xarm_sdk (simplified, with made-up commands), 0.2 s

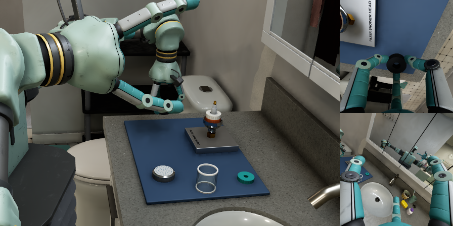R 395 -103 487, 71 70 -7, 70 -71 -1, 142, tips 0 -82 147, 71 41 147, -71 41 147. L 360 544 102, 0 0 -100, -51 -86 0, 38, tips 0 27 146, 23 -13 147, -23 -13 146. Base. Camera 441 -700 675, -4 90 -43, 99 8 6
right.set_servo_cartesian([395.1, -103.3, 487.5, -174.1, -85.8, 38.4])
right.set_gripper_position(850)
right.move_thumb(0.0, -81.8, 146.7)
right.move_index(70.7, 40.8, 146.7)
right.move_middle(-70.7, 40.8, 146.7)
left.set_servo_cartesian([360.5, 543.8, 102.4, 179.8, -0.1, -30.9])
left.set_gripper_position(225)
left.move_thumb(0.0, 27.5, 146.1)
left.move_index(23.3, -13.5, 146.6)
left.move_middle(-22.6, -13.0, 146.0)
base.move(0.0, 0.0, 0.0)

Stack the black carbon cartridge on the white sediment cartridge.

right.set_servo_cartesian([395.4, -103.2, 487.3, -173.9, -85.9, 38.3])
left.set_servo_cartesian([413.3, 535.0, 140.5, 179.9, -0.1, -30.8])
left.set_gripper_position(135)
left.move_thumb(0.0, 17.2, 142.6)
left.move_index(9.0, -5.6, 140.8)
left.move_middle(-10.0, -5.5, 140.5)
base.move(-0.1, 0.1, 0.0)
